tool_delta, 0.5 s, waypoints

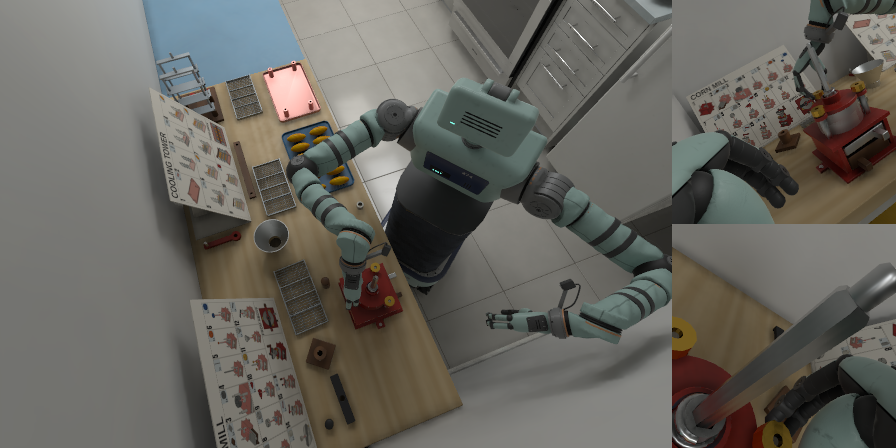R 22 905 173, 0 100 0, -16 0 -99, 17, tips 5 24 103, 18 52 105, 4 54 105. L 376 867 115, -32 91 28, 93 24 28, 32, tips 13 -17 105, 18 -61 106, 3 -62 105. Base. Camera 1047, -3 92 39, 100 3 0

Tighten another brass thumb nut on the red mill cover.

R498500500500500531485t518531485i498480491m500489495 L500500500500500500501t501500500i500500500m500501500 B500500500
